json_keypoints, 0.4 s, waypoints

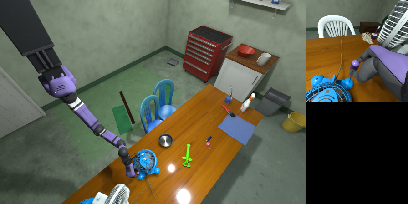R 642 86 968, 25 36 -90, 72 -69 -7, 1, tips 20 31 121, 16 63 122, 7 32 70, -8 28 65, -17 31 56. Base. Camera 967 -40 2238, -48 44 -76, 68 73 0
{"arm": {"points": [612.3, 43.3, 1076.3, 634.7, 93.7, 969.2, 650.0, 79.0, 967.6], "thumb": [19.5, 31.2, 121.2], "index": [15.7, 62.6, 122.3], "middle": [6.6, 32.5, 69.9], "ring": [-8.1, 28.5, 64.6], "little": [-16.8, 31.1, 56.2]}, "base": [0.0, 0.0, 0.000]}

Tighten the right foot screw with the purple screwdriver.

{"arm": {"points": [596.7, 64.0, 1070.0, 633.1, 97.9, 960.4, 640.4, 79.3, 958.9], "thumb": [21.1, 69.0, 100.3], "index": [23.7, 23.7, 103.3], "middle": [6.6, 31.7, 70.3], "ring": [-8.2, 28.6, 63.4], "little": [-16.4, 31.1, 57.0]}}
